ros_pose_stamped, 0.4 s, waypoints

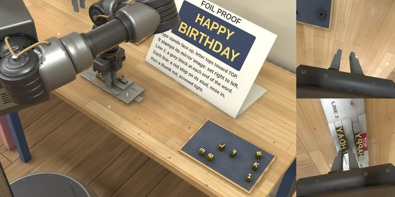R 375 -2 37, 0 0 -100, 91 41 0, 15. L 403 361 119, 0 0 -100, -91 -41 0, 23. Base. Camera -10 -1035 1055, 32 63 -71, 89 -45 1
right_pose: {position: {x: 0.3747, y: -0.0015, z: 0.0368}, orientation: {x: 0.545, y: 0.838, z: 0.001, w: 0.001}}
right_gripper: {position: 0.0149}
left_pose: {position: {x: 0.4029, y: 0.3608, z: 0.1190}, orientation: {x: 0.838, y: -0.545, z: -0.001, w: 0.001}}
left_gripper: {position: 0.0229}
base: {forward: 0.0000, left: 0.0000, turn_left: 0.000}

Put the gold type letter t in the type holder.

right_pose: {position: {x: 0.3737, y: 0.0019, z: 0.0354}, orientation: {x: 0.547, y: 0.837, z: 0.002, w: 0.002}}
right_gripper: {position: 0.0000}
left_pose: {position: {x: 0.4030, y: 0.3603, z: 0.1191}, orientation: {x: 0.841, y: -0.541, z: 0.000, w: -0.002}}
base: {forward: 0.0010, left: 0.0000, turn_left: -0.001}
